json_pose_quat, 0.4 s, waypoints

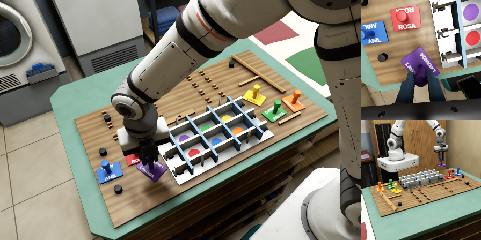R 462 220 140, 1 0 -100, -36 -93 -1, 20. Base. Camera 119 373 719, 51 -39 -77, -65 -76 -5
{"arm": {"position": [0.462, 0.220, 0.140], "rotation": [0.003, -0.983, 0.182, -0.005], "gripper": 0.020}, "base": [0.000, 0.000, 0.000]}

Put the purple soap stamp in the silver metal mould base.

{"arm": {"position": [0.479, 0.164, 0.165], "rotation": [-0.001, -1.000, -0.023, -0.004], "gripper": 0.010}}
